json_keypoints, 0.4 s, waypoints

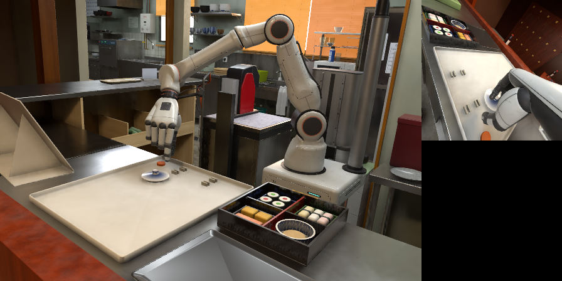R 464 -326 1004, 1 2 -100, 83 55 2, 23, tips 22 35 177, 22 98 178, 9 62 105, -14 58 93, -30 55 85. Base. Camera 1295 524 1407, -75 -60 -28, -64 77 5
{"arm": {"points": [463.0, -327.6, 1123.9, 446.0, -337.6, 1003.5, 481.9, -313.7, 1004.2], "thumb": [21.7, 35.3, 177.1], "index": [21.6, 97.5, 177.9], "middle": [9.3, 61.8, 105.0], "ring": [-14.1, 57.5, 93.4], "little": [-30.4, 55.3, 84.7]}, "base": [0.0, 0.0, 0.000]}

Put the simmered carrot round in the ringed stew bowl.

{"arm": {"points": [449.4, -404.2, 1112.8, 431.7, -415.8, 992.8, 466.7, -390.6, 992.9], "index": [21.4, 98.1, 177.9], "middle": [9.2, 61.9, 105.5], "little": [-29.6, 55.3, 84.6]}}
